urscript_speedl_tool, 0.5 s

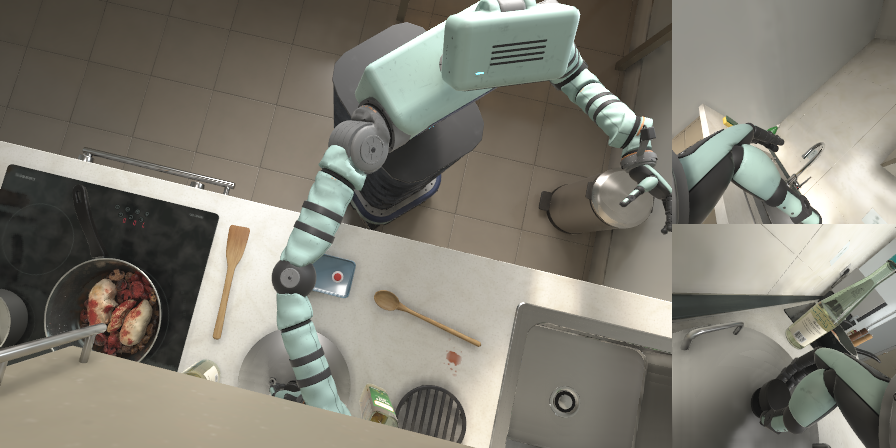R -114 990 -310, 0 100 1, -99 0 11, 33, tips 11 12 104, 18 59 106, 3 58 105. L 650 831 98, -54 -16 -82, -84 7 54, 81, tips 13 10 103, 18 -89 104, 3 -89 105. Base. Camera 1046, 0 100 10, 100 0 0

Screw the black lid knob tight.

speedl(in_tool([0.003, -0.001, -0.001, 0.00, 0.01, -1.32]), a=5) # right
rq_move(106) # right
set_thumb([0.001, -0.020, 0.001]) # right
set_index([0.000, 0.024, 0.001]) # right
set_middle([0.000, 0.020, 0.001]) # right
speedl(in_tool([0.001, 0.001, 0.000, 0.00, 0.00, 0.00]), a=5) # left
rq_move(0) # left
set_thumb([0.000, 0.000, 0.000]) # left
set_index([0.000, 0.000, 0.000]) # left
set_middle([0.000, 0.000, 0.000]) # left
set_base([0.000, 0.000, 0.000])
